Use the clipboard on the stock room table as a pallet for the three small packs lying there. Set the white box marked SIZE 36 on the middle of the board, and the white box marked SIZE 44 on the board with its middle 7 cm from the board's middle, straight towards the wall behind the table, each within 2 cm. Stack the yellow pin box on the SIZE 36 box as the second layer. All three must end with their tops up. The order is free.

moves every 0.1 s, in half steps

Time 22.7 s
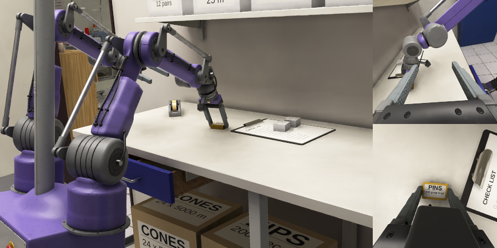C514 R524612677524589539586500449056e468523563 L470558658573531439433514427080e396503603

hold
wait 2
R499478494
R502456486
R520438474502502500500
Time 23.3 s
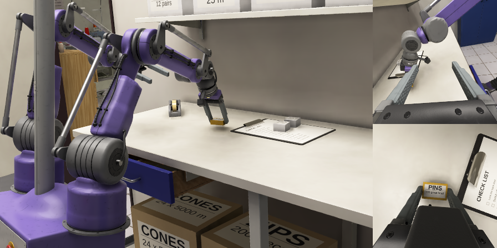C514 R524608675523589539586500449056e467521561 L470558658573531439433514427080e396503603

R541430465
R564440460500502500500
R580460461
R592478462500502500500
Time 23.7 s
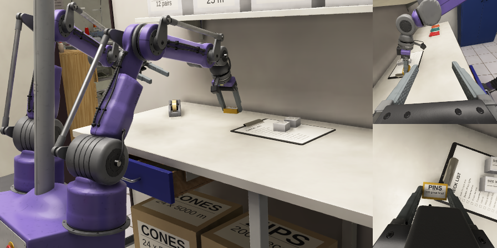C514 R539595666524589539585500447056e470518555 L470558658573531439433514427080e396503603

R596490463500504500500
R596498463
R596500463500502498500
R598502463500504498500
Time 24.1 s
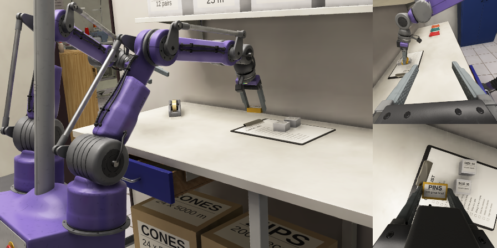C514 R561594658525589538584500445056e478522555 L470558658573531439433514427080e396503603

R596506465
R585512467500502500500
R570516473
R547518482
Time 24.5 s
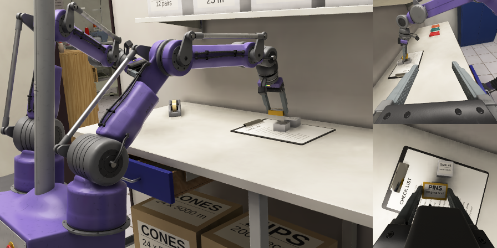C514 R577596652525589538583500444056e487529556 L470558658573531439433514427080e396503602

R526518489500502498500
R511512495
hold
hold
hold
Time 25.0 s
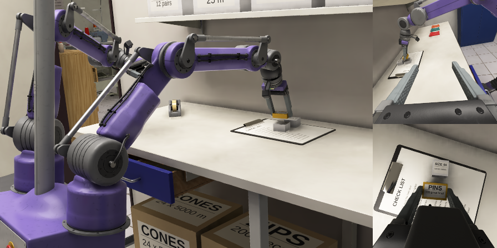C514 R581599650526589538583500444056e488531556 L470558658573531439433514427080e396503603

R500512500
R500526500
R500526500
R500518500
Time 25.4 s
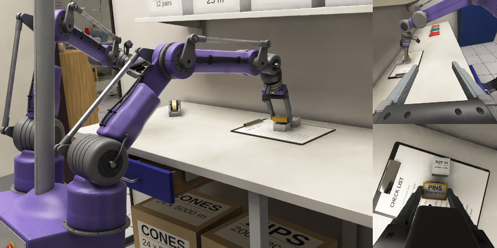C514 R581603650526589538583500444056e489532556 L470558658573531439433514427080e396503603

R500510500
R500506500500500500524
hold
hold
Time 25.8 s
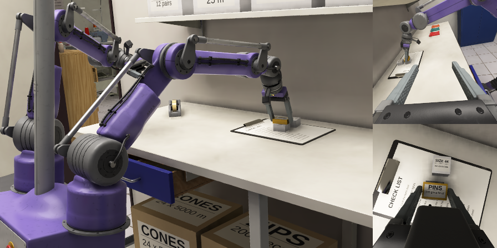C514 R580604650526589538583500444060e489532557 L470558658573531439433514427080e396503603

hold
hold
hold
R495476495
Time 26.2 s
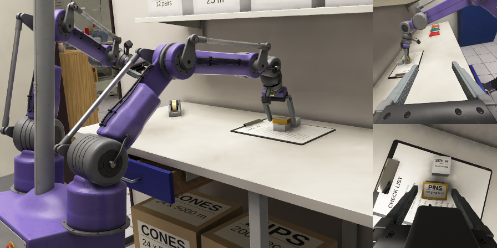C514 R581605650526589538583500444080e489532557 L470558658573531439433514427080e396503603

R486450484
R469436463
R455432447
R448444440
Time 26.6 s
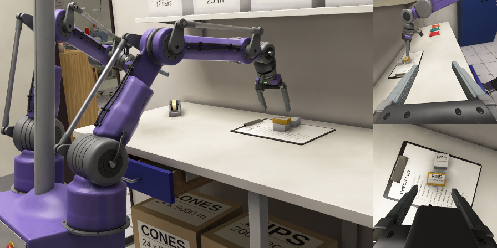C514 R573590641526589538583500444080e482521550 L470558658573531439433514427080e396503603

R450464440
R460480454
R474490470500500502500
R488496486
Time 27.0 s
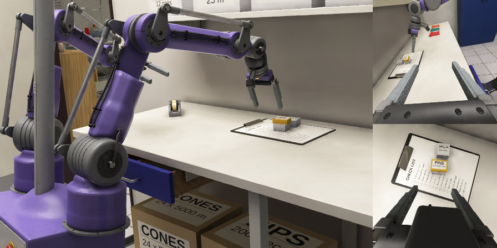C514 R565586632526589538583500444080e473511541 L470558658573531439433514427080e396503603

hold
hold
hold
hold
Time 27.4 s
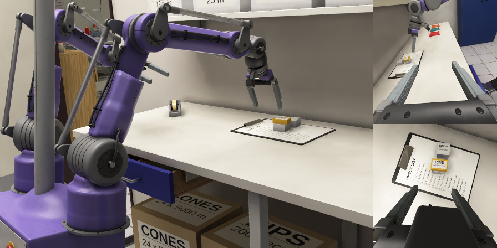C514 R565586632526589538583500444080e473511540 L470558658573531439433514427080e396503603

hold
hold
hold
hold
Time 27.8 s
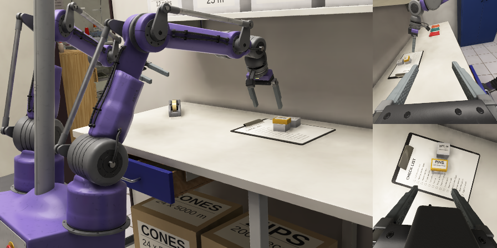C514 R565586632526589538583500444080e473511540 L470558658573531439433514427080e396503603

hold
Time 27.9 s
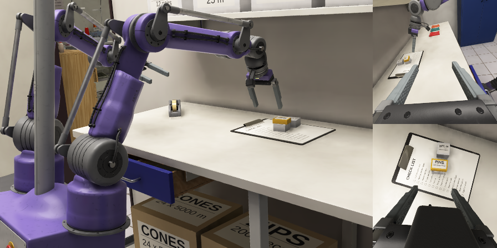C514 R565586632526589538583500444080e473511540 L470558658573531439433514427080e396503603

hold
hold
hold
R500500498
done
